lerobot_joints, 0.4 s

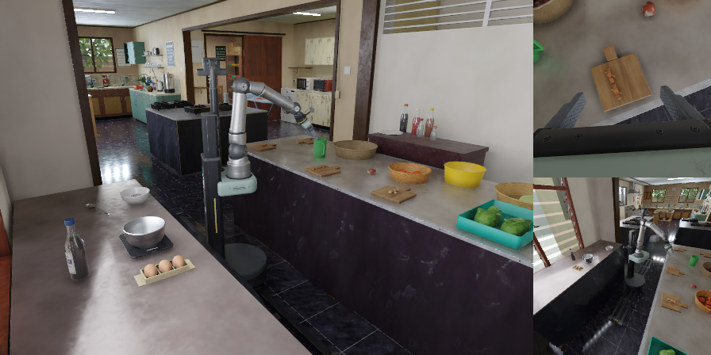R joints -45 -2 -45 120 -3 26 3, 531 -2 254, 58 0 -82, 0 -100 0, 110. Torso joints 435. Base. Camera -403 -2013 712, 28 91 -32, 95 -30 0
{"j1.pos": -45.5, "j2.pos": -1.7, "j3.pos": -45.0, "j4.pos": 120.2, "j5.pos": -3.1, "j6.pos": 25.9, "j7.pos": 2.5, "grip.pos": 100, "t1.pos": 435.3, "forward.pos": 0.0, "left.pos": 0.0, "turn_left.pos": 0.0}

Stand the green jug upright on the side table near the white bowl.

{"j1.pos": -45.5, "j2.pos": -1.8, "j3.pos": -45.1, "j4.pos": 120.2, "j5.pos": -2.9, "j6.pos": 25.9, "j7.pos": 2.2, "grip.pos": 100, "t1.pos": 435.3, "forward.pos": -3.1, "left.pos": 8.4, "turn_left.pos": 6.8}
